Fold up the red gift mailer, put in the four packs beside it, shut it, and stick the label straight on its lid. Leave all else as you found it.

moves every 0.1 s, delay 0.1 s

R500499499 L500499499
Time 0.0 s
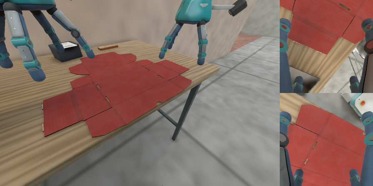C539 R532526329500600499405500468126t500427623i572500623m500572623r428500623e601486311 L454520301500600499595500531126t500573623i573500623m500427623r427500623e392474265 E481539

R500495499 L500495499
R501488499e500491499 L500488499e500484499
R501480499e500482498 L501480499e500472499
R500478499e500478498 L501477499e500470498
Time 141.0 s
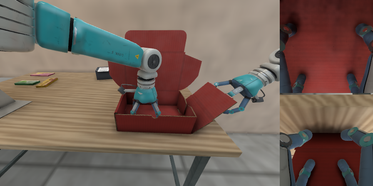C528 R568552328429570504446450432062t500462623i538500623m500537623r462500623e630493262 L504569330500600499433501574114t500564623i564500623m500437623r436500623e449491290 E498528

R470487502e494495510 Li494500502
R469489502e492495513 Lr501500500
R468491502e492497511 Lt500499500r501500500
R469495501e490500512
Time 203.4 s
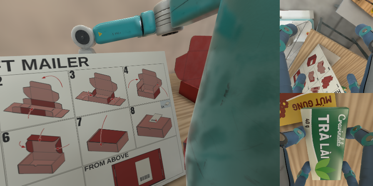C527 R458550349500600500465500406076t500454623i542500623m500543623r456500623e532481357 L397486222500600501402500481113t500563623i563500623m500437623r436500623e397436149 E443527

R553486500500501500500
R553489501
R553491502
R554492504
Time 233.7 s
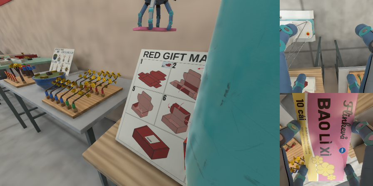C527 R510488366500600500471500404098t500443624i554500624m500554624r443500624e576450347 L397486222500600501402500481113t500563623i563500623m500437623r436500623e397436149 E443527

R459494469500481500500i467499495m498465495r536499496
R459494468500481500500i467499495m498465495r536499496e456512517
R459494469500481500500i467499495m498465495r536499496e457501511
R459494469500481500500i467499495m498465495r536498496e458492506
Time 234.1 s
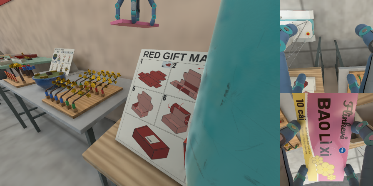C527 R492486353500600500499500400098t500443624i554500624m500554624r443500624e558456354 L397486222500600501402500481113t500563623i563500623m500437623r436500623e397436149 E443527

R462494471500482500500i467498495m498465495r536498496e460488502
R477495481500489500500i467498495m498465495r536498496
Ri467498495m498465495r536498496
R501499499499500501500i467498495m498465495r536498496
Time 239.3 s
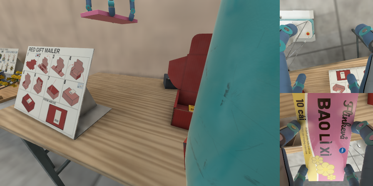C527 R479484344500600500520500402098t500443624i554500624m500554624r443500624e550453354 L397486222500600501402500481113t500563623i563500623m500437623r436500623e396436151 E443527

Ri468494496m498468496r537494496 L501499501 B497489431
Ri468494496m498468496r537494496 B497488425
Ri468494496m498468496r537494496 B497486421
Ri468494496m498468496r537494496 B498483417
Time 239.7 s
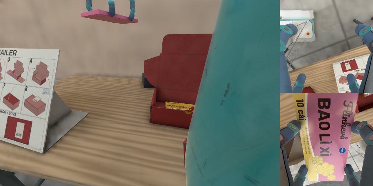C527 R479484344500600500520500402098t500443624i554500624m500554624r443500624e551453354 L397486222500600501402500481113t500563623i563500623m500437623r436500623e395436152 E443527

R501499500i468494496m498468496r537494496 L500499500 B499481412
Ri468494496m498468496r537493496 B500479412
Ri468494496m498468496r537493496 B499477414
Ri468493496m498468496r537493496 B499474417
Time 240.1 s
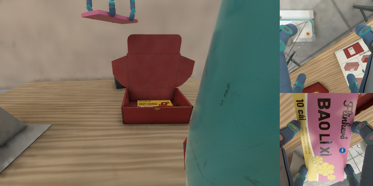C527 R479484344500600500520500402098t500443624i554500624m500554624r443500624e551453354 L397486223500600501402500481113t500563623i563500623m500437623r436500623e395436153 E443527

Ri468493496m498468496r537493496 B499471417
Ri468493496m498469496r537493496 B499469417
Ri468493496m498469496r537493496 B499466422
Ri468493496m498469496r537493496 B498463426
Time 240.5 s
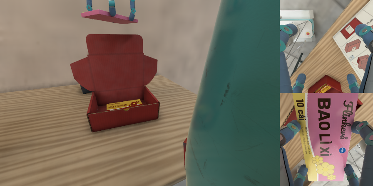C527 R479484344500600500520500402098t500443624i554500624m500554624r443500624e552453354 L397486222500600501402500481113t500563623i563500623m500437623r436500623e394436153 E443527

Ri468493496m498469496r537493496 B498461429
Ri468493496m498469496r537493496 B497458427
Ri468493496m498469496r537493496 L501499501 B497456427
Ri468493496m498469496r537493496 B496453432
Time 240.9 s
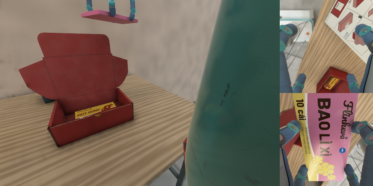C527 R479484344500600500520500402098t500443624i554500624m500554624r443500624e552453354 L397486222500600501402500481113t500563623i563500623m500437623r436500623e394436153 E443527

Ri468493496m498469496r537493496 B497450441
Ri468493496m498469496r537493496 B496448444
Ri468493496m498469496r537493496 B496446450
Ri468493496m498469497r537493496 B496444458
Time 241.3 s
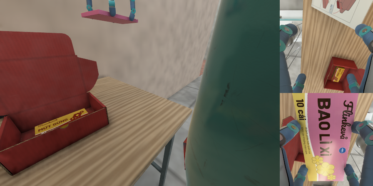C527 R479484344500600500520500402098t500443624i554500624m500554624r443500624e547453355 L397486223500600501402500481113t500563623i563500623m500437623r436500623e397436149 E443527

R500498500i468493496m498469497r537493496 B496442459
Ri468493496m498470497r537493496 B496440472
Ri468493496m498470497r537492496 L500499499 B496438481
Ri468493496m498470497r537492496 B495437481
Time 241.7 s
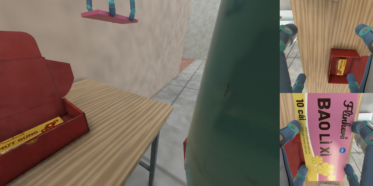C527 R479484344500600499520499402098t500443624i554500624m500554624r443500624e548453355 L397486223500600501402500481113t500563623i563500623m500437623r436500623e397436150 E443527

Ri468492496m498470497r537492496 B495436477
Ri468492496m498470497r537492496 B495436473
Ri468492496m498470497r537492496 B496435474
Ri468492496m498470497r537492496 L500499500
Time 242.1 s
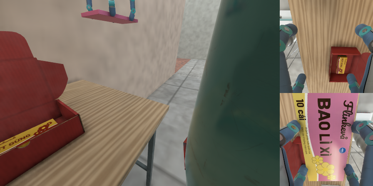C527 R479484344500600500520500402098t500443624i554500624m500554624r443500624e548453355 L397486222500600501402500481113t500563623i563500623m500437623r436500623e397436150 E443527

Ri468492496m498470497r537492496
Ri468492496m498470497r537492496
Ri468492496m498470497r537492496
Ri468492496m499470497r537492496
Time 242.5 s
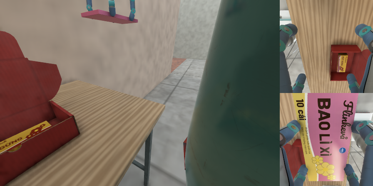C527 R479484344500600500520500402098t500443624i554500624m500554624r443500624e547453355 L397486222500600501402500481113t500563623i563500623m500437623r436500623e397436149 E443527

Ri468492496m499470497r537492496
R501498499i468492496m499470497r537492496
Ri468492496m499470497r537492496
Ri468492496m499471497r537492496
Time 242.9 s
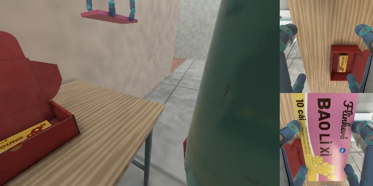C527 R479484344500600500520500402098t500443624i554500624m500554624r443500624e547453355 L397486222500600501402500481113t500563623i563500623m500437623r436500623e397436150 E443527

Ri468492496m499471497r537492496
Ri468492496m499471497r537492496 B500500500
Ri468492496m499471497r537492496 E512501
Ri468492496m499471497r537492496 E537501
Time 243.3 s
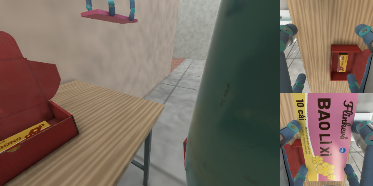C527 R479484344500600500519500402098t500443624i554500624m500554624r443500624e548453355 L397487223500600501402500481113t500563623i563500623m500437623r436500623e398436149 E443527

R495500499500499500500i468492496m499471497r537492496 L498499496500499500500 E571502
R492500499i468492496m499471497r537491496 L497500495 E604502
R499498498i468491496m499471497r537491496 L501498497 E627503
R506497498i468491496m499471497r537491496 L505497500 E638503
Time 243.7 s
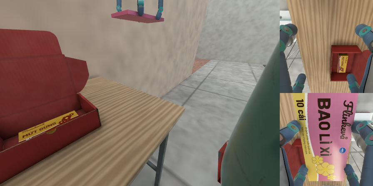C527 R515484344500600500489500401098t500443624i554500624m500554624r443500624e584452334 L400486252500600501401500511113t500563623i563500623m500437623r436500623e379436182 E461527

R506498499i468491496m499471497r537491496 L503498502 E634503
Ri468491496m499471497r537491496 L500500503 E617502
R501499499i468491496m499471497r537491496 E588502
Rt500524499i468491496m499471497r537491496 L501498499 E552501
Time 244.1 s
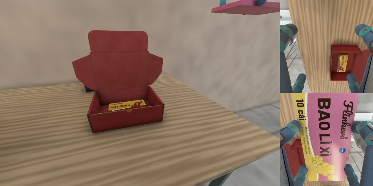C528 R575483317500600500438500422098t500443624i554500624m500554624r443500624e628452271 L430486301500600501422500562113t500563623i563500623m500437623r436500623e374435253 E493528

Ri468491496m499472497r537491496
Ri468491495m499472497r537491495
Ri468491495m499472497r537491495
Ri468491495m499472497r537491495
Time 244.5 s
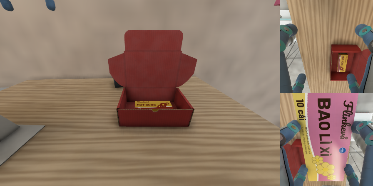C528 R586483306500600500429500430098t500443624i554500624m500555624r443500624e633452254 L440486309501600501430500572113t500563623i563500623m500437623r436500623e379435269 E500528

Ri468491496m499472497r537491496
Ri468491496m499472497r537491496 L500499499
R496501501i468491496m499472498r537491496
R482512507500501500500i468491496m499472498r537491496
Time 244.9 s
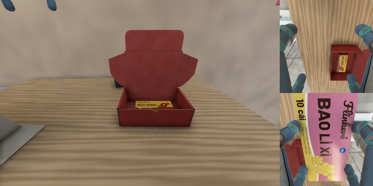C528 R586483306500600500428500430098t500443624i554500624m500555624r443500624e633452255 L440486309501600501430500572113t500563623i563500623m500437623r436500623e379435269 E500528

R468523513i468491496m499472498r537491496
R461528515i468491496m499472498r537491496
R460528515i468491496m499472498r537491496
R461527515i468491496m499472498r537491496
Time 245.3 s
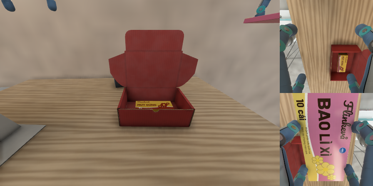C528 R573494311500600500428500431098t500443624i554500624m500555624r443500624e626458267 L440486309500600501430500572113t500563623i563500623m500437623r436500623e379435269 E500528

R462527515i468491496m499472498r537491496
R461528515i468491496m499472498r537491496
R461528515i468491496m499472498r537490496
R461527515i468491496m499472498r537490496
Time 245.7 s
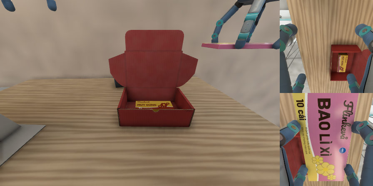C528 R556506318500600500428500431098t500443624i554500624m500555624r443500624e614465279 L440486309500600501430500572113t500563623i563500623m500437623r436500623e379435269 E500528

R462527515i468491496m499472498r537490496
R462528515i468490496m499472498r537490496
R461528515i468490496m499472498r537490496
R461528514i468490496m499472498r537490496
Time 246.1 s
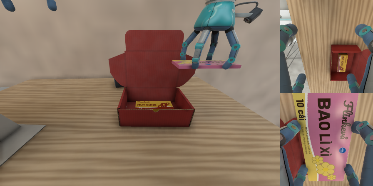C528 R540519325500600500428500431098t500443624i554500624m500555624r443500624e599471289 L440486309500600501430500572113t500563623i563500623m500437623r436500623e379435269 E500528

R462528514i468490496m499473498r537490496
R462528513i468490496m499473498r537490496
R462528513i468490496m499473498r537490496
R462529512i468490496m499473498r537490496
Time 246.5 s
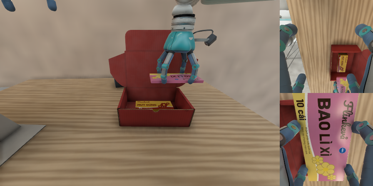C528 R523532332500600500428500431098t500443624i554500624m500555624r443500624e582478294 L440486309500600501430500572113t500563623i563500623m500437623r436500623e379435269 E500528

R465527510501501500500i468490496m499473498r537490496
R479516505i468490496m499473498r537490496
Ri468490496m499473498r537490496
Ri468490496m499473498r537490496
